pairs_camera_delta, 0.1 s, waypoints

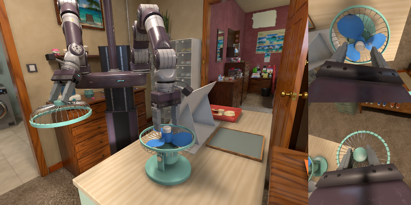R -359 -11 593, -9 91 -41, -98 -1 20, 42. L 45 78 561, 4 97 26, -83 18 -53, 70. Base. Camera 407, -5 -96 -26

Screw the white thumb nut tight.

R: position x=+60 y=-1 z=-11 rotation rx=-0.6 ry=-7.3 rz=-2.0 grip=-10 | L: position x=+20 y=-52 z=-17 rotation rx=-4.2 ry=-1.8 rz=-5.8 | base forward=+0 left=+0 turn_left=-0.1
